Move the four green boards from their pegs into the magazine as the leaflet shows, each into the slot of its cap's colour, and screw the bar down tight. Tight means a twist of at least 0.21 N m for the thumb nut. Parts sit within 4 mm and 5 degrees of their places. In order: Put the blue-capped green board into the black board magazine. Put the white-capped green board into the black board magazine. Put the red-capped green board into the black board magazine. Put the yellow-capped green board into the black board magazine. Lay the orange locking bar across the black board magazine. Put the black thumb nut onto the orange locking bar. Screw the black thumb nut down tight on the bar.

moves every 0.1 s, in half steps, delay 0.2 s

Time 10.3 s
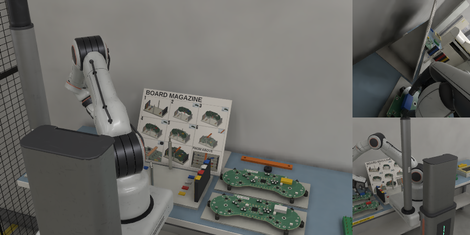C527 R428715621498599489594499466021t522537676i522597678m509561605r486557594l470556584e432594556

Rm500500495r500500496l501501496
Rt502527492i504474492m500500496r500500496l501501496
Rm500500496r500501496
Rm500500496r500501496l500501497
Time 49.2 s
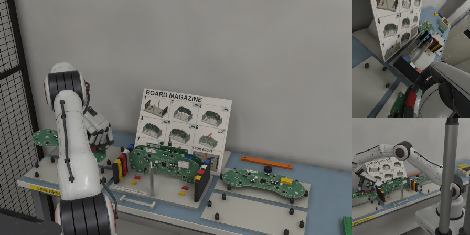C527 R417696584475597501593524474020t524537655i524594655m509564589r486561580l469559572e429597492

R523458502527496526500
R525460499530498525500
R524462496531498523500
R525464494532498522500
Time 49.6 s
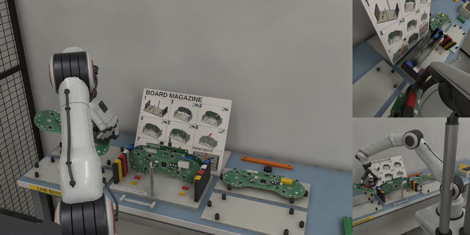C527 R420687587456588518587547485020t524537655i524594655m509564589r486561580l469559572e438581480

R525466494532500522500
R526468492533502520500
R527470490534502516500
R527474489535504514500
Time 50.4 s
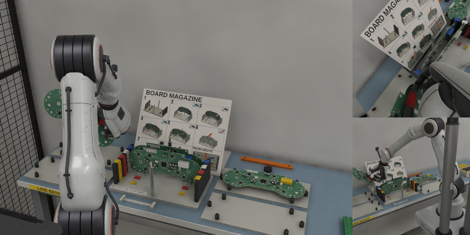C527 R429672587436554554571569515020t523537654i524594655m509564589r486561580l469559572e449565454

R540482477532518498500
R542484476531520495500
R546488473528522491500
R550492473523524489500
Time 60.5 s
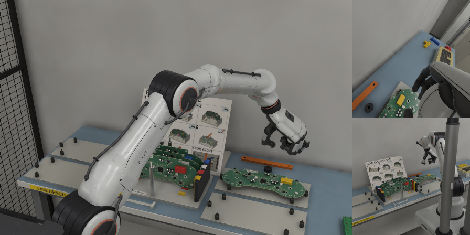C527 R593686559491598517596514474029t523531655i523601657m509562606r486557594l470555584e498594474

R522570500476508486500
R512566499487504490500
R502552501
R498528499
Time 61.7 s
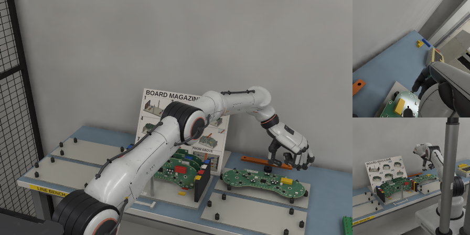C527 R600705558499600496594499466029t523531655i523601657m509562606r486557594l470555584e504621488

R499550497
R496546498
R496534498
R498528499
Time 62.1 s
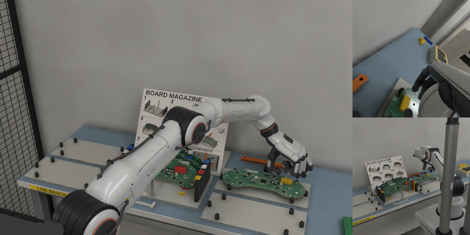C527 R600715558499600496594499466029t523531655i523601657m509562606r486557594l470555584e505625489

R498520499
R499512497
R499504497
hold
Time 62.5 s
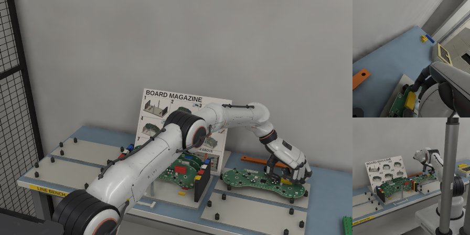C527 R600720558500600496594499466029t523531655i523601657m509562606r486557594l470555584e505628489

Ri499501501
Rt500503499i500499500
R496504498t500505499i500495500
R496506498
R496506498t501506500i501495500
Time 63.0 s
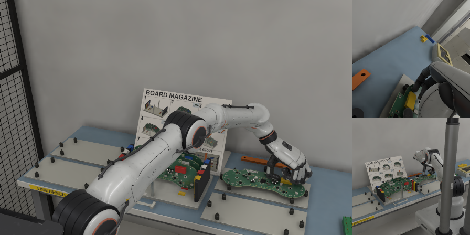C527 R600721558500600496594499466027t523533655i523601656m509562606r486557594l470555584e505628489

R496508498t500501500i500495501
R497510496
Ri500500501
R497512496t501507498i501496498m500500497r500500498l501500498
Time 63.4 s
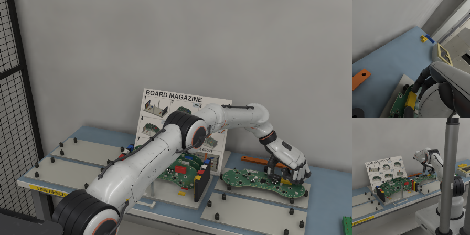C527 R600721559500600497594499466022t523535655i524595656m509562606r486557594l470555584e505629489

Rt501513496i501491496m500499495r500500496l501501496
R497512496499498502500t502516495i502488495r500500496
Ri502488496m500500495r500500496l501501496
R497510496m500500495r500500496l501501497
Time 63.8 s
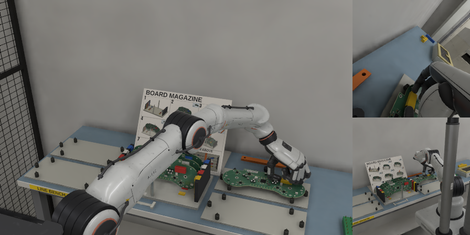C527 R600721559500600497594499466020t523537653i524594654m509561602r486557591l470556581e505629489

R497512496m500500496r500500496l500501497
Rm500500496r500501496l500501497
Rm500500496r500501496l500501497
Rm500500496r499501496l500501497
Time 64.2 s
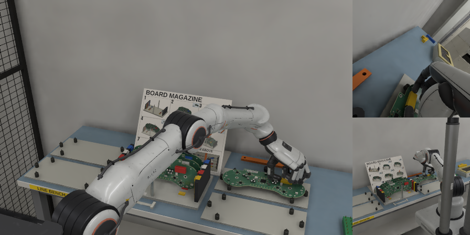C527 R600721559500600497594499467019t523537653i524594654m509561596r486557586l470557578e505629489

Rm500501496r499501497l500501497
hold
R497500496m500502498r500502498
R497480496
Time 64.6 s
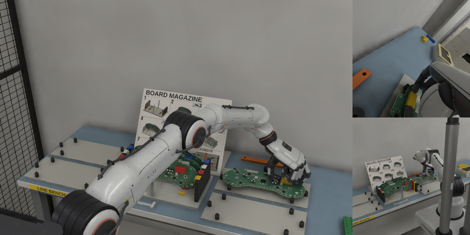C527 R600721559500600497594499467020t523537653i524594654m509562591r486558581l469559574e505629489

R497450496502500501500
R495418497505498503500i502487496r499502499
R484412497514496507500
R469426494524494511500
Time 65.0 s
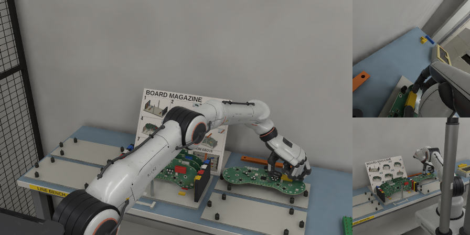C527 R600715559500600498594500467020t524537654i524594655m509564589r486560580l469559573e505625489

R462436491530494512500
R456444490533492514500
R454450489534492512500
R451454488536494508500
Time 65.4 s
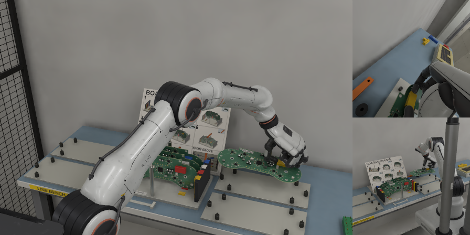C527 R594701559494599513595510471020t524537654i524594655m509564589r485561579l469559572e501604480

R447456486537496506500
R443460484537496506500
R441462485536496504500
R436464485537498502500
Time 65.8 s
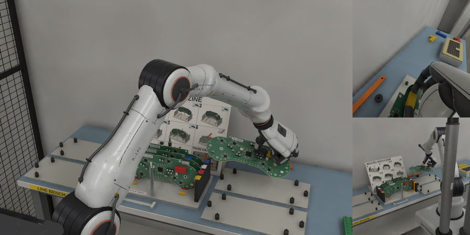C527 R584691558487592537596521480020t524537654i524594655m509564589r485561579l469559572e494585467

R433468486536500499500
R429470486535502497500
R428470488533504496500
R424472488534506494500
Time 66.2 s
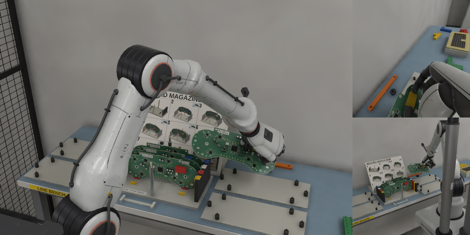C527 R569682556488577563596525489020t523537654i524594655m509564589r485561579l469559572e484572455

R414474490535508492500
R408474494532510489500
R410474493530512488500
R412478489529512490500
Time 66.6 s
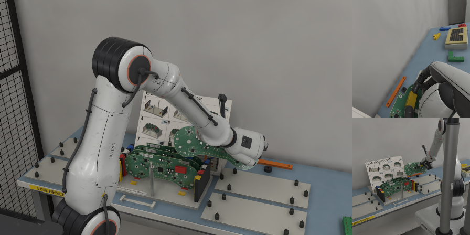C527 R553676554496559580597521489020t523537654i524594656m509564589r485561579l469559572e473565447

R414480490527512489500
R413480492527512486500
R414482490527514486500
R414488490526512488500
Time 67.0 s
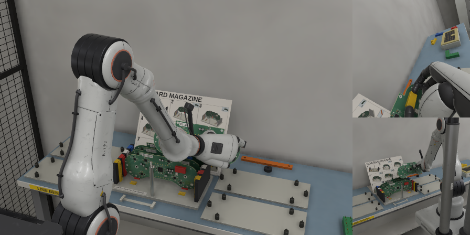C527 R536670552511542590598513482020t523537654i524594656m509564589r485561579l469559572e464562443

R414494490523512489500
R417500489523512489500
R417512489524510487500
R415526493524508487500
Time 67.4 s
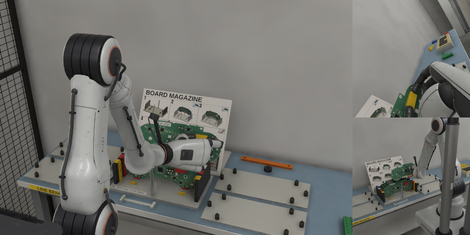C527 R518667549525525594596507473020t523537654i524594656m509564589r485561579l469559572e458563448

R423544499521506488500
R438560506519506492500
R460564510516502494500
R484552506
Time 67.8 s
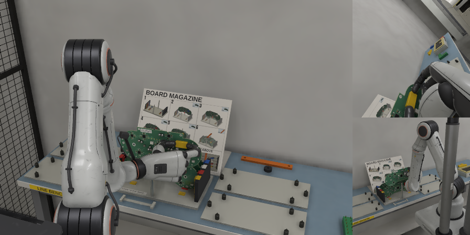C527 R502673547534509594594502466020t523537654i524594656m509564589r485561579l469559572e451571466

R499534502
R503514499
hold
R498500499499500502500
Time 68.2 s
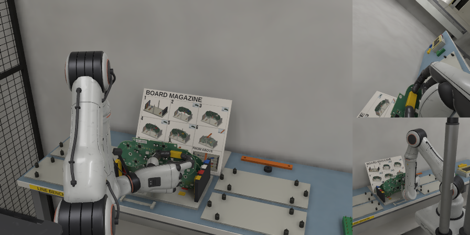C527 R499682548535503594594501465020t522537654i524594656m509564589r485561579l469559572e447583483

hold
hold
hold
R504508497502502501500
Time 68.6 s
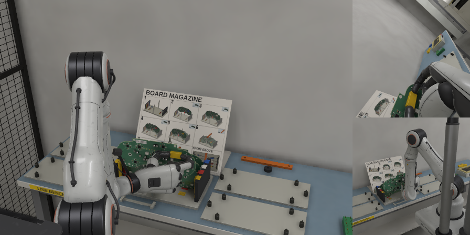C527 R499683548534504594594502465020t522537654i524594656m509564589r485561579l469559572e447583483

R505518498504502500500t504514496i502487495
R504524500504502500500
R501526498
R499532497
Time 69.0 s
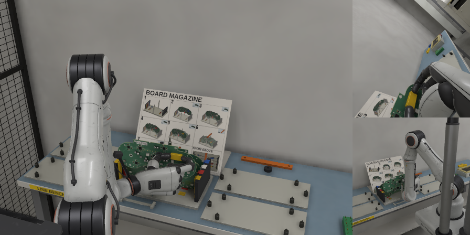C527 R500685548535502593593502465020t523537654i524594656m509564589r485561579l469559572e447585485

R502536496
R501540498
R501544498
R499540497
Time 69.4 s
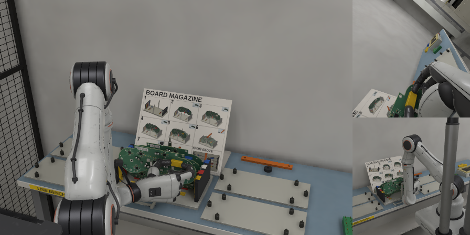C527 R500692548536501593593502464020t523537654i524594656m509564589r485561579l469559572e446592491

R501532498
R502524496
R502518496
hold
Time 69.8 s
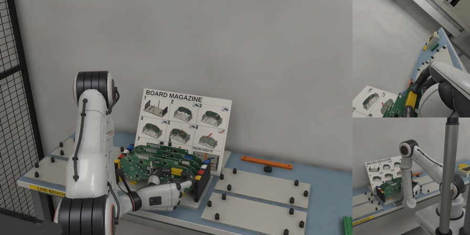C527 R500701548536501593593502464020t523537654i524594656m509564589r485561579l469559572e446601497

hold
hold
R501498498500500500500t501507498i501493498
Rt499500500i500499500l500500501
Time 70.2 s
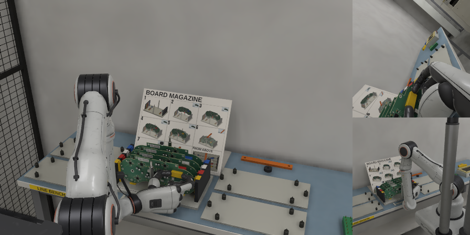C527 R500703548536502593593502464020t523537654i524594656m509564589r485561579l469559572e446604499

R502498496t500499500i500501500l500500501
Rt501499500i500502500l501500500
Rt501498500l501500500
Rt500497500i500502499
